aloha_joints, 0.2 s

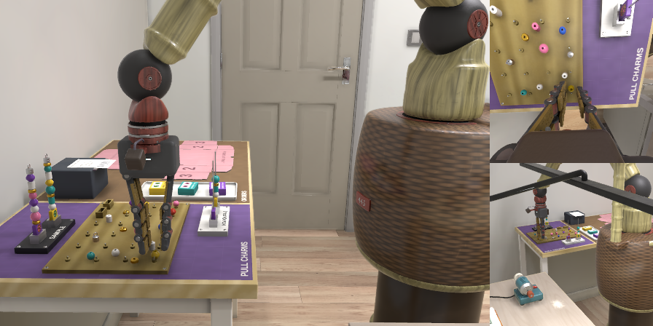R joints -10 38 30 77 0 36 113, 658 112 38, -1 0 -100, -98 22 1, 21. Torso joints 265. Base. Camera 661 808 368, -22 -94 -27, -97 22 1
[-0.175, 0.658, 0.525, 1.337, 0.002, 0.624, 1.967, 0.16, 0.265, 0.000, 0.000, 0.000]

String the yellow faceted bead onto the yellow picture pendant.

[-0.177, 0.671, 0.534, 1.332, -0.006, 0.600, 1.976, 0.07, 0.265, 0.000, 0.000, 0.000]
